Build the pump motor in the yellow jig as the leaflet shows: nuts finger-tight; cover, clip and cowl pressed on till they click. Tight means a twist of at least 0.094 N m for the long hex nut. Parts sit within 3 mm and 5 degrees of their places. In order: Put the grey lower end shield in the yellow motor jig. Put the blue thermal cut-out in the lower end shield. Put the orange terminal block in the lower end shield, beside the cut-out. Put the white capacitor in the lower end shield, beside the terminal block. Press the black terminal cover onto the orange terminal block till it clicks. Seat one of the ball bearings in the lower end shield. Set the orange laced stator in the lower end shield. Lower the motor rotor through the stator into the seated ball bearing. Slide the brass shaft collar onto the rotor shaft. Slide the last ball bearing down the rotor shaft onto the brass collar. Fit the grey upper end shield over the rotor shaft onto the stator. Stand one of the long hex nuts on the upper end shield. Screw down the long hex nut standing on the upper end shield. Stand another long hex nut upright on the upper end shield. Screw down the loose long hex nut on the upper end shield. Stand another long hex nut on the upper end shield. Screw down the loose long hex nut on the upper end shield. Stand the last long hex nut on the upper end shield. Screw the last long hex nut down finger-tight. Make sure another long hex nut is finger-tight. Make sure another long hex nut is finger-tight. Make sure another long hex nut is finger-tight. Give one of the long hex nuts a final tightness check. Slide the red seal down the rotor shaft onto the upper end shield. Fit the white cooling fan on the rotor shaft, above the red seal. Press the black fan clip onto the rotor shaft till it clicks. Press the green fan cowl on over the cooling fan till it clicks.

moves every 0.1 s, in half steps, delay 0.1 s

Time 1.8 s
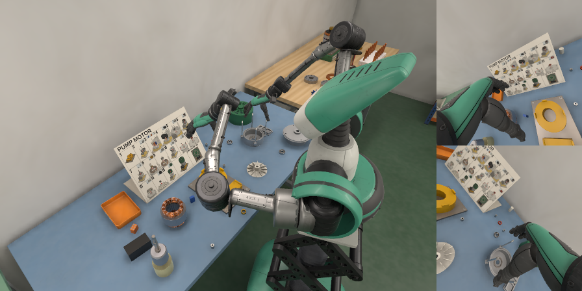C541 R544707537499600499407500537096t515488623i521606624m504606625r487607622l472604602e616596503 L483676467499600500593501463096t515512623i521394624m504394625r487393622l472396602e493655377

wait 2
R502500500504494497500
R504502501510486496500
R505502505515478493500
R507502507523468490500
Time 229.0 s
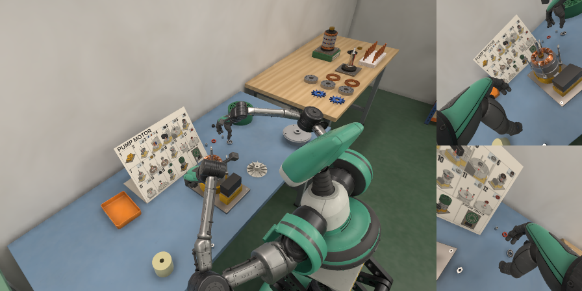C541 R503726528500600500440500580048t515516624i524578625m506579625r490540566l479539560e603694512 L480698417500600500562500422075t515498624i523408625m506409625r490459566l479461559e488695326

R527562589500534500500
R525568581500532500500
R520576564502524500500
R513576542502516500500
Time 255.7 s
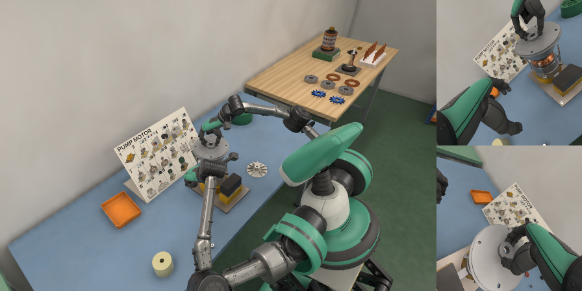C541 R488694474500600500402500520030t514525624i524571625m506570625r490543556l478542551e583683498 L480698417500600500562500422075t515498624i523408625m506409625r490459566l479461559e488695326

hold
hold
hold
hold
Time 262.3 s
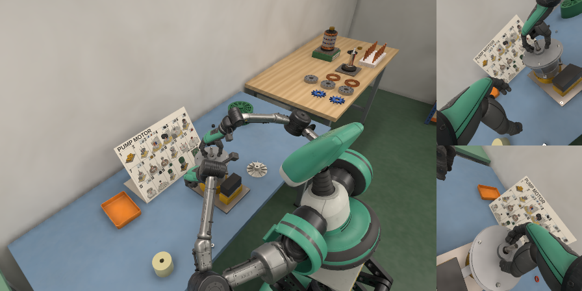C541 R488710474500600498401501513046t514517624i524578625m506577625r490542558l478541552e586692503 L480698417500600500562500422075t515498624i523408625m506409625r490459566l479461559e488695326

R502486500i500497500l501498503
Rt500501500r500499505l501499503
Ri500499500
Rr500500502
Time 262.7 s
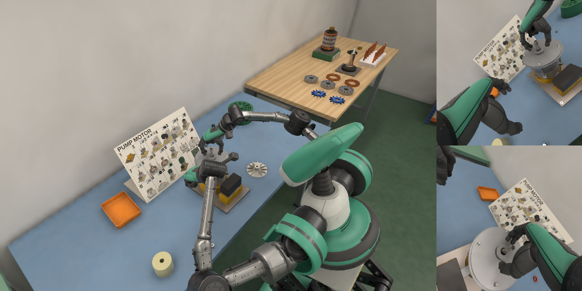C541 R488707474500600498401501513048t515515624i524578625m506578625r490540564l479539557e586691502 L480698417500600500562500422075t515498624i523408625m506409625r490459566l479461559e488695326

Rl500500501
Rr500500501l500500501
R500500500
R498502502t500501500
hold
R500500500
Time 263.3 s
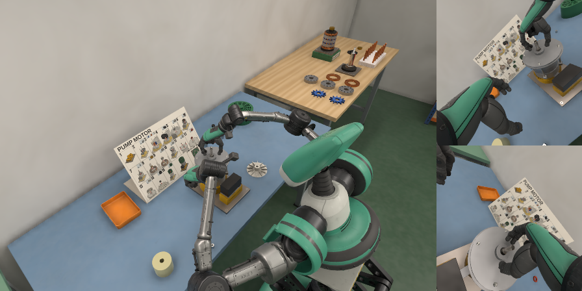C541 R488708474500600498401501514048t515515624i524578626m506578625r490540566l479539559e586691502 L480698417500600500562500422075t515498624i523408625m506409625r490459566l479461559e488695326

hold
hold
R500480500
R500458500
R502438500
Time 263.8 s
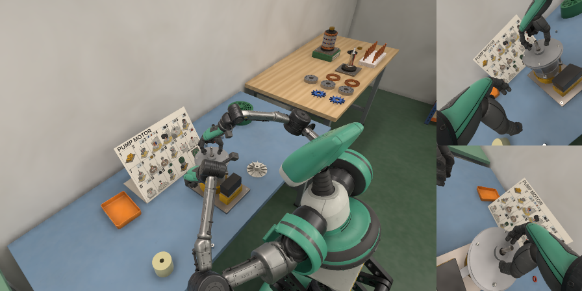C541 R488705474500600498401501514047t515516624i524578626m506578625r490540566l479539559e585690502 L480698417500600500562500422075t515498624i523408625m506409625r490459566l479461559e488695326

R506434501
R531444513500504500500
R559462527500510500500
R584482541500514500500
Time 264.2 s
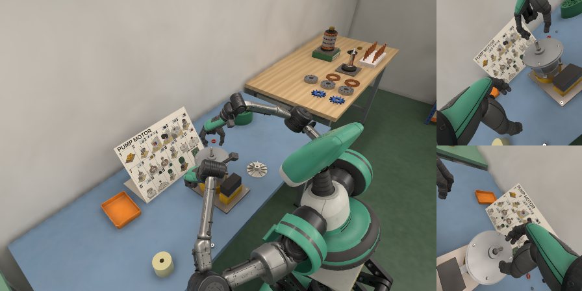C541 R492694476501600498401501515047t515516624i524578626m506578625r490540566l479539559e585685500 L480698417500600500562500422075t515498624i523408625m506409625r490459566l479461559e488695326

R596498545502516500500
R601508547502516500500
R601510547500516498500
R599510549500516498500
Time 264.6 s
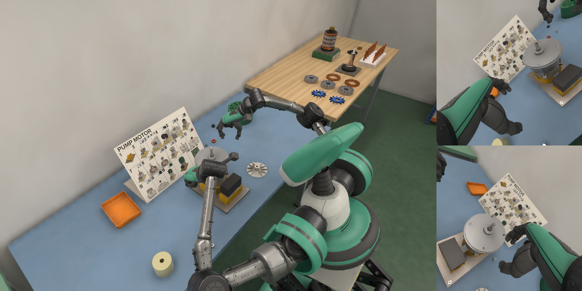C541 R511693485499600499404499526047t515516624i524578626m506578625r490540566l479539559e601686509 L480698417500600500562500422075t515498624i523408625m506409625r490459566l479461559e488695326

R599510547502516498500
R601508547502518498500
R601508547500518498500
R601508548500516498500
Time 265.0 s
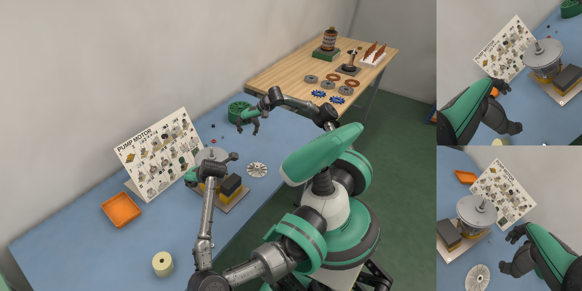C541 R531695495499600500407499538047t515516624i524578626m506578625r490540566l479539559e620690514 L480698417500600500562500422075t515498624i523408625m506409625r490459566l479461559e488695326

R599510547500516498500
R592508544502516498500
R581508538502514498500
R561506529500510498500
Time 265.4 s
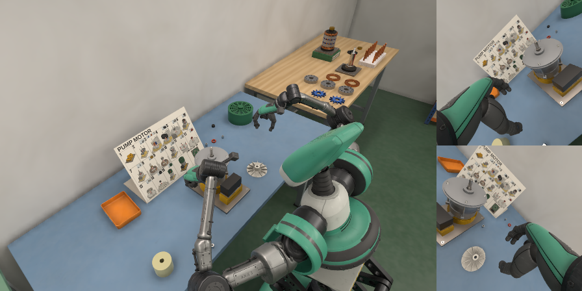C541 R550697504499600500412499548047t515516624i524578626m506578625r490540566l479539559e639695514 L480698417500600500562500422075t515498624i523408625m506409625r490459566l479461559e488695326

R544504519500506498500
R522500511
R507500505500502500500
hold
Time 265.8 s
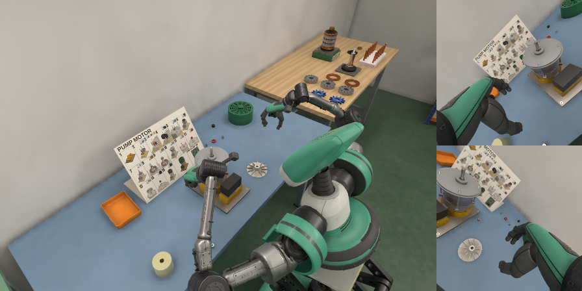C541 R558698508500600500414500551047t515516624i524578626m506578625r490540566l479539559e648697512 L480698417500600500562500422075t515498624i523408625m506409625r490459566l479461559e488695326

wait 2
Lt500501500i499498500m499506499
Lt500506500i497493500m499525491
Lt500511500i494489499m499540473
Lt500512499i493489498m500538457
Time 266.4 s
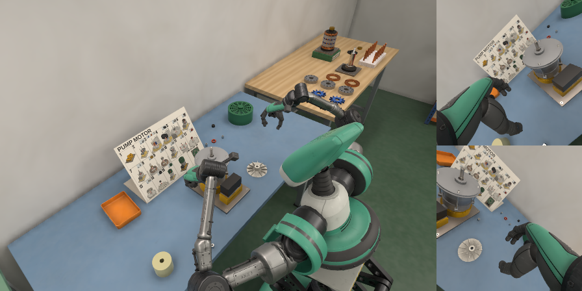C541 R558698508500600500415500552047t515516624i524578626m506578625r490540566l479539559e649697512 L480698417500600500562500422073t515500624i522406626m506418623r490459566l479461559e488695326

Li497493499m500522460
Lm501508477
Li498500500m501502491
Lt500501500i498500500
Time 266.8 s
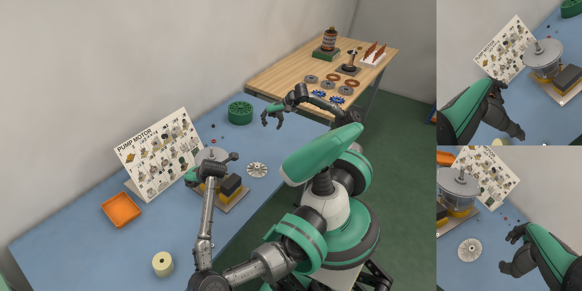C541 R558698508500600500415500552047t515516624i524578626m506578625r490540566l479539559e648697511 L480698417500600500562500422071t515511623i517395624m506456577r490459566l479461559e488695326

L502502498t500498501i498503501
L503516491500506500500t500492501i499508501
L503534483500512500500t500488501i500512501
L508558472500518500500t500488500i500512500
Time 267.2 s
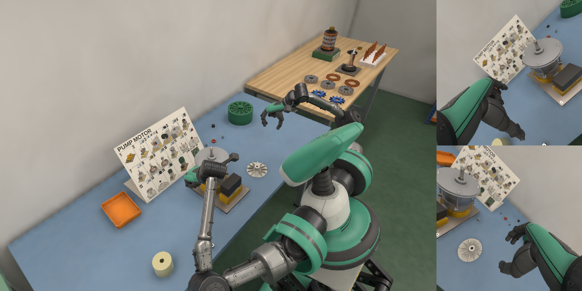C541 R558698508500600500415500552047t515516624i524578626m506578625r490540566l479539559e648697511 L480699416500600500561500421066t515509624i515399625m506456574r490459566l479461559e488696324

L510576462500524500500t500488500i500511500
L511588456500528500500t500488500i500512500
L513592453502530500500t500486500i500513500
L513596453502530500500t500488500i500512500
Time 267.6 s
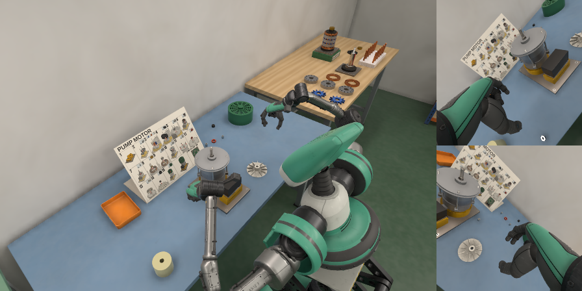C541 R558698508500600500415500552047t515516624i524578626m506578625r490540566l479539559e648697511 L482714409500600500548500412043t515493624i515415625m506457574r490459566l479461559e497702312

L513598453500530500500t500489500i500512500
L513598453500532500500t500491500i500505500e573518448
L513596453500532500500t500492500i500505500e568518457
L511588456502528500500t500499499i500506499
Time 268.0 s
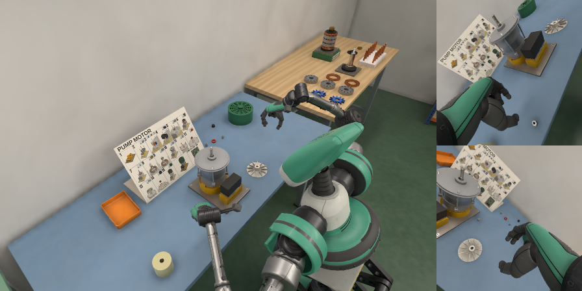C541 R558698508500600500415500552047t515516624i524578626m506578625r490540566l479539559e649697512 L484734400500600500528500404022t515479624i515428625m506457574r490459566l479461559e512706298

L509578458500524500500t501485496i502520495m500500498r500500498l500500499
L507556466500518500500t500498500i500502500m500499500r500501500l500500501
L502536475500512500500t501489498i501508498m500500499r500500499l500500499
L500518486t500505502i499491502m500500501r500500501l500500501
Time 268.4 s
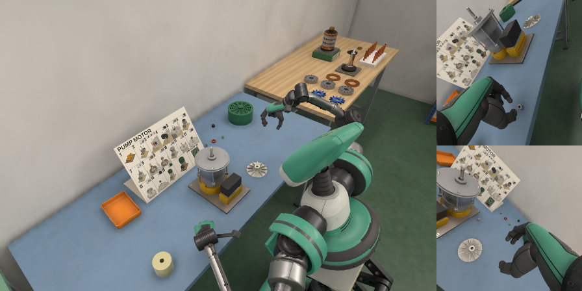C541 R558698508500600500415500552047t515516624i524578626m506578625r490540566l479539559e649697512 L486750392500600500510500401005t515469622i516441623m506457573r490460565l479461559e523707292

hold
Lm500500501
hold
hold
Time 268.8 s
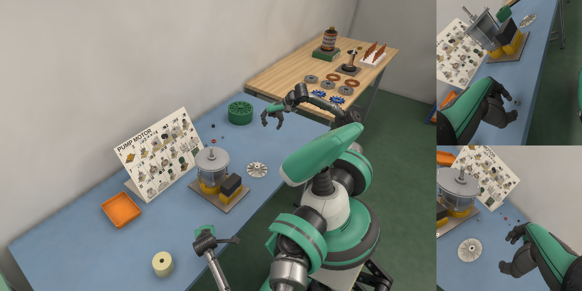C541 R558698508500600500415500552047t515516624i524578626m506578625r490540566l479539559e648697512 L486752390500600500508500400014t515473624i515433625m506456574r490460566l478461560e525707292

L502500502500504500500
L503500506500512500500
L503502508498516500500
L506504509498518500500
L506506509500516500500
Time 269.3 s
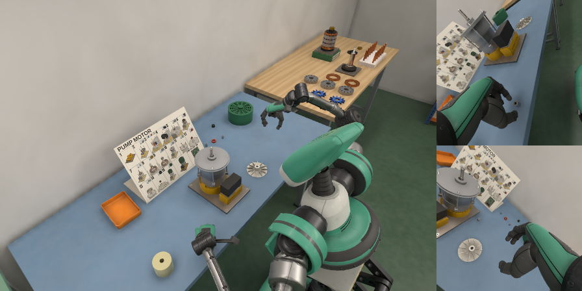C541 R558698508500600500415500552047t515516624i524578626m506578625r490540566l479539559e648697511 L486753391500600500501500400014t515474624i515433625m506456574r490460566l478461560e523707293

L503506506500512500500
L503508504
L502510502
L502512500500502500500
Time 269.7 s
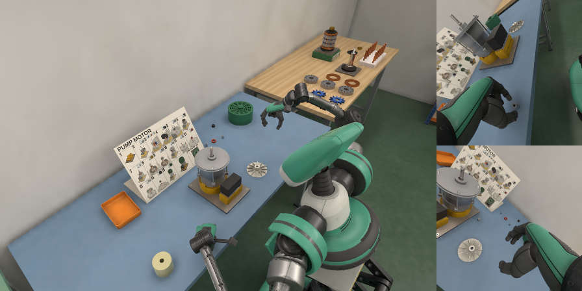C541 R558698508500600500415500552047t515516624i524578626m506578625r490540566l479539559e648697512 L487754392500600500493500400014t515474624i515433625m506456574r490460566l478461560e520707294

L500510500
L500510500
L500510500
L500512500
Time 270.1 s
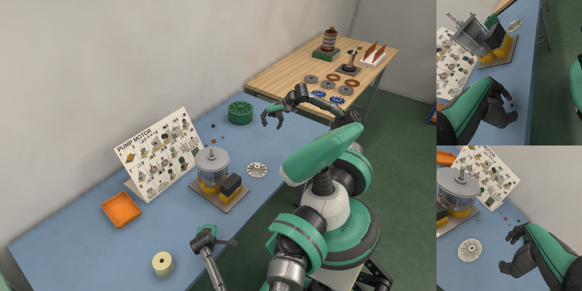C541 R558698508500600500415500552047t515516624i524578626m506578625r490540566l479539559e648697511 L487756392500600499492499400014t515474624i515433625m506456574r490460566l478461560e520707294

L500512500
L502510500
L500510498
L500510498
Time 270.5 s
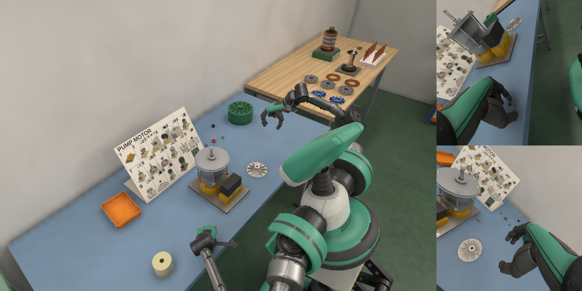C541 R558698508500600500415500552047t515516624i524578626m506578625r490540566l479539559e648697512 L487759392500600499492499400014t515474624i515433625m506456574r490460566l478461560e519707294

L500510500
L500500500i499499501
hold
hold
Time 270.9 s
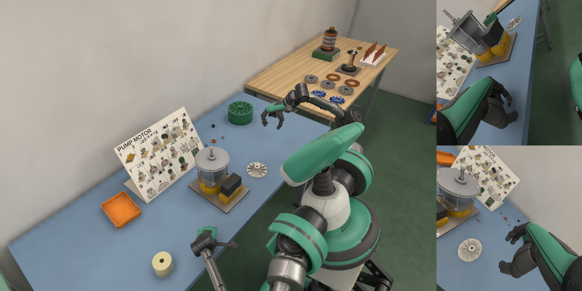C541 R558698508500600500415500552047t515516624i524578626m506578625r490540566l479539559e649697511 L487760392499600499492499400014t515474624i515433625m506456574r490460566l478461560e519707294

hold
hold
hold
L500496500t500495500i500505500
L500494500500498498500
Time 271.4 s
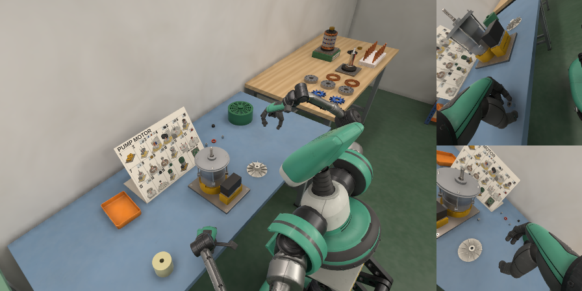C541 R558698508500600500415500552047t515516624i524578626m506578625r490540566l479539559e648697511 L487759392500600500492500400014t515474624i515433626m506456574r490460566l478461560e520707294

L500494500t500495500i501506500
Lt500496500i501506500
L500498500t500496500i501506500
Lt499496500i500506500
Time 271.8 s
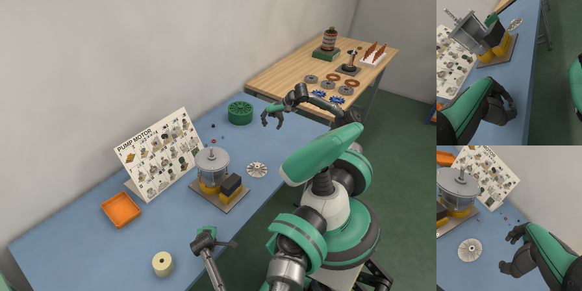C541 R558698508500600500415500552047t515516624i524578626m506578625r490540566l479539559e648697512 L487759392501600500493500400005t515468624i516440626m506456574r490460566l478461560e520707294

Lt499500500i500502500
Lt500496499i501506498m500500499r500500499l501500499
Lt501491497i502510496m500500497r500500497l501500497
Lt502487496i502512496
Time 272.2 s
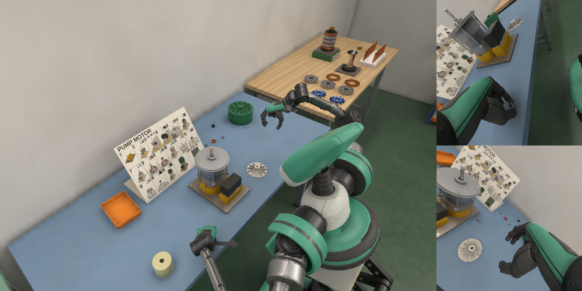C541 R558698508500600500415500552047t515516624i524578626m506578625r490540566l479539559e648697512 L487759392501600500493500400003t515467625i516443626m506456574r490460566l479461559e520707294

Li502510496m500500497r500500497
Lt502487496i502511496m500500497r500500497l501500498
Li502512496m500500497l501500498
Lm500500497r500500497l500500498
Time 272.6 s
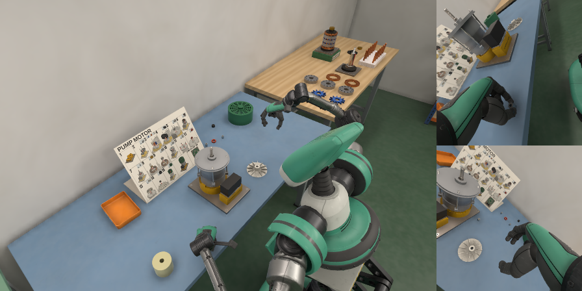C541 R558698508500600500415500552047t515516624i524578626m506578625r490540566l479539559e648697512 L487759392501600500493500400001t515466624i517443626m506456570r490460562l479461556e520707294

Lm500500497r500500497l500500498
hold
L500496500m500500497r500499497l500499498
L500480500
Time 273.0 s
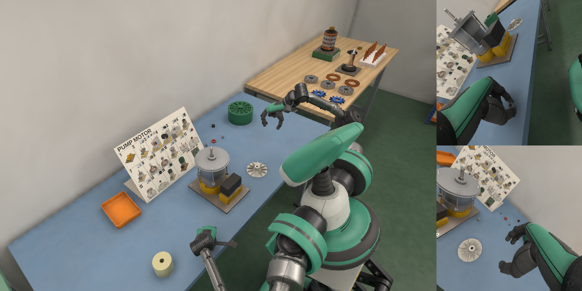C541 R558698508500600500415500552047t515516624i524578626m506578625r490540566l479539559e648697512 L487759392501600500493500400001t515466624i517443626m506456566r490460559l479461554e520707294

L501462504m500500497l500499498
L501442516
L501430532m500499498r500499499l500499499
L501426555500498500500
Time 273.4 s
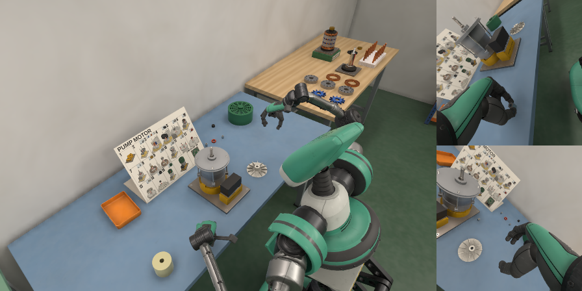C541 R558698508500600500415500552047t515516624i524578626m506578625r490540566l479539559e648697512 L487750394500600500493500400001t515466624i517443626m506456563r490459557l478459552e518707295

L500430575500496500500
L500434585500494500500r499499499
L502434587500494500500
L502434585502494500500
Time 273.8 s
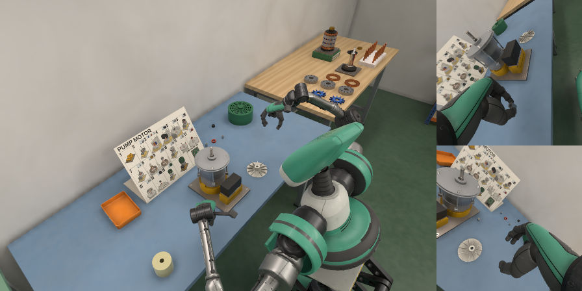C541 R558698508500600500415500552047t515516624i524578626m506578625r490540566l479539559e648697512 L487736409500600499496499400002t515466624i517443626m506455563r490458556l478459551e504705304

L502434585502496500500
L502434585500496502500
L504434585500494502500e448468590
L502434585
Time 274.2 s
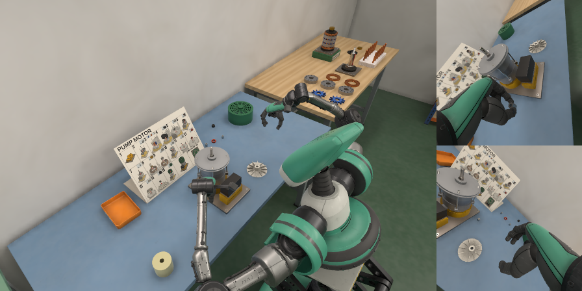C541 R558698508500600500415500552047t515516624i524578626m506578625r490540566l479539559e648697512 L488722427500600499499499400002t515466624i517443626m506455563r489458556l478459551e489702322

L502434585502494502500
L502436585
L502438585500494502500t503488497r500499500
L503452581500494500500
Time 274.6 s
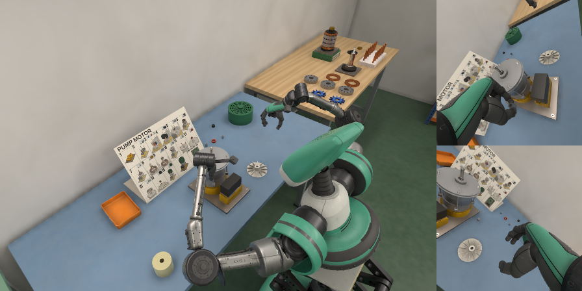C541 R558698508500600500415500552047t515516624i524578626m506578625r490540566l479539559e649697511 L488708444500600500503500400002t515466624i517443626m506455563r490458556l478459551e482695341

L502472573e497470567
L502500548502498502500e500486536
L500520522502498502500
L500520502
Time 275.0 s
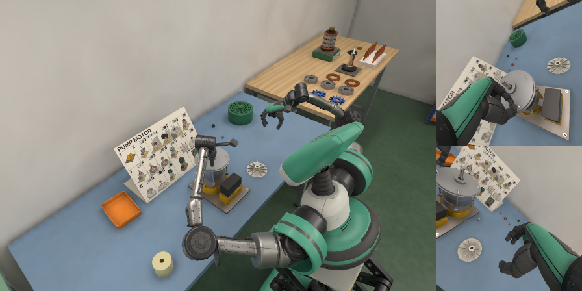C541 R558698508500600500415500552047t515516624i524578626m506578625r490540566l479539559e649697511 L488705457500600500506500400002t517466625i517443626m506455563r490457556l478459551e481689356

hold
hold
hold
L500500500
L500500500
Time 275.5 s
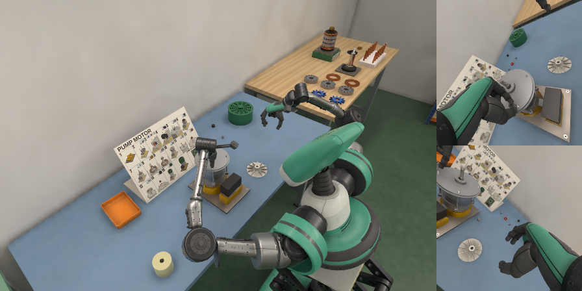C541 R558698508500600500415500552047t515516624i524578626m506578625r490540566l479539559e649697511 L488706457500600500506500400002t517466625i517443626m506455563r490457556l478459551e480690355

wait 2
L500500502
L501504504
L501508504
L502510502500500498500
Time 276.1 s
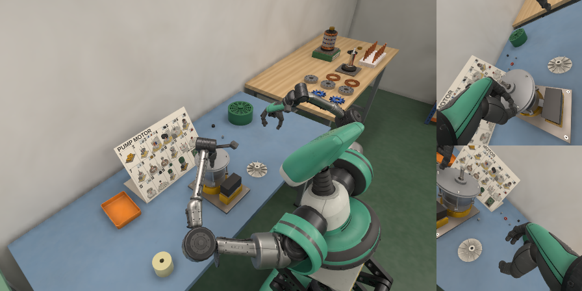C541 R558698508500600500415500552047t515516624i524578626m506578625r490540566l479539559e649697511 L488707458500600500506500400002t517466625i517443626m506455563r490457556l478459551e480690356

L502508502
L500508500
L500510500
L500510500
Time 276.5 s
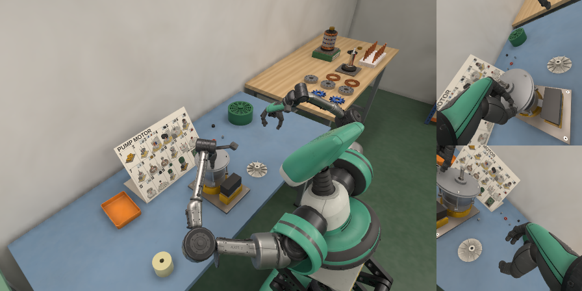C541 R558698508500600500415500552047t515516624i524578626m506578625r490540566l479539559e649697511 L488709458501600500506500400002t517466625i517443626m506455563r490457556l478459551e480691356

L500510500
L500510500
L500500500
L500498500
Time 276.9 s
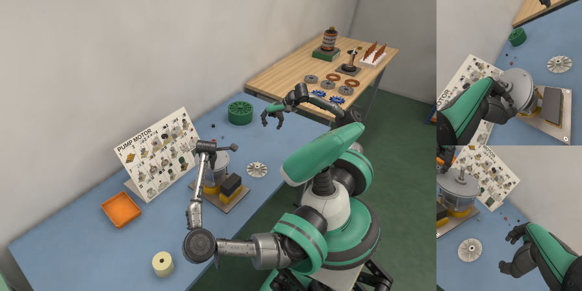C541 R558698508500600500415500552047t515516624i524578626m506578625r490540566l479539559e649697511 L489710458501600501506501400002t517466625i517443626m506455563r490457556l478459551e480692355

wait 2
Lt500488496
hold
Lt500490497i501510497
L500500498t500496499i500504499
L499500494t501500500i500499500
L501500492t500501500
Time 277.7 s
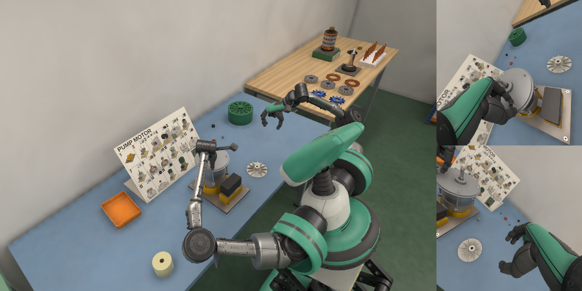C541 R558698508500600500415500552047t515516624i524578626m506578625r490540566l479539559e649697511 L489710458501600500506500400002t516466625i516443626m506455562r490457556l478459551e480692356

L501500492t500502500i500499499
L501500492t500504500i500500499
L501500492t500505500i500498499m500500501
Lt499509500i499492499m500500502r500500503l500501504
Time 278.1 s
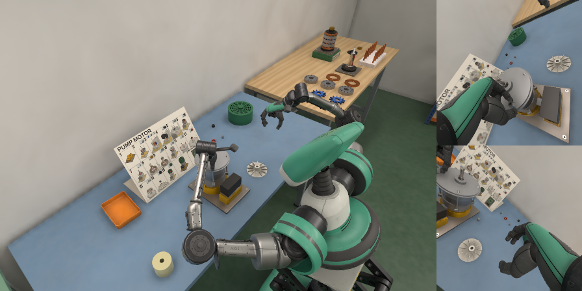C541 R558698508500600500415500552047t515516624i524578626m506578625r490540566l479539559e649697511 L489710457501600500506500400007t516468625i516438626m506455562r490457556l478459551e480692354

Lt499509500i499490499m500501507r500501504l500501503
Lt499506500i499490499r501504505l501502506
Li499496500m500500506r500502505l501501504
Li500501500m500500505r500500504l500500503
